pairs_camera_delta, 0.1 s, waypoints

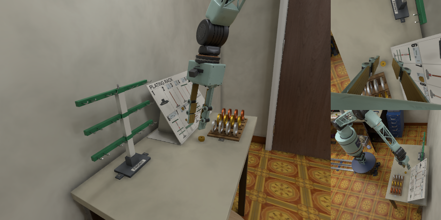R 132 45 732, -10 93 35, -57 -34 75, 53. Camera 404, -10 -94 -33

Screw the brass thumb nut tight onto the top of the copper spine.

position x=+20 y=+26 z=+22 rotation rx=-1.1 ry=-7.1 rz=-12.6
